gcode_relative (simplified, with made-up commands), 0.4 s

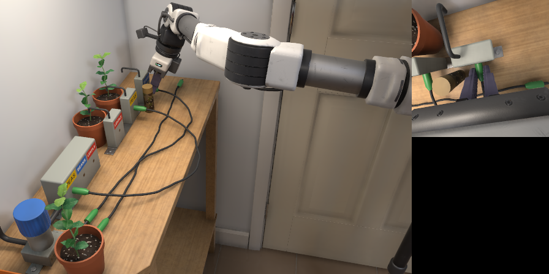R 889 -302 47, 36 2 -93, -2 -100 -3, 13. Camera 563 657 626, 14 -78 -60, -98 -18 0

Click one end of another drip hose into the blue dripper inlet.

G91 G1 X0.6 Y0.3 Z-0.1 A-0.1 B0.2 C0.1 S24.6
